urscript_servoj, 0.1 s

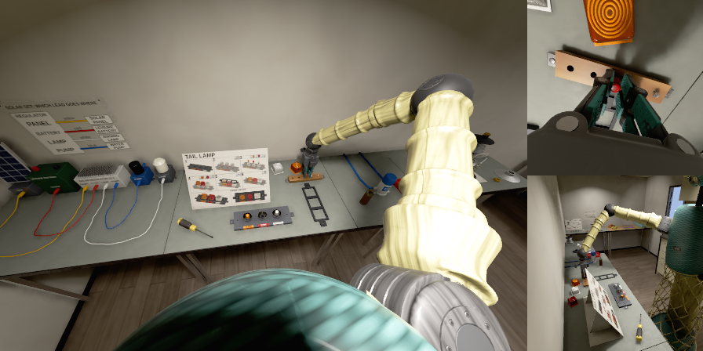R joints 116 52 21 90 -68 -44 -147, 721 -550 54, 1 -1 -100, -24 -97 0, 15. Torso joints 808. Base. Head -22 46. Camera 125 -31 808, 64 -26 -72, -37 -93 0
servoj([2.0208, 0.9157, 0.3749, 1.5704, -1.1947, -0.7746, -2.5714])
rq_move(221)
set_torso([0.808])
set_base([0.000, 0.000, 0.0000])
set_head([-0.3834, 0.8040])

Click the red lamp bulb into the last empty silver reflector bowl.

rq_move(255)
set_base([0.000, 0.000, 0.0005])
set_head([-0.3824, 0.8040])
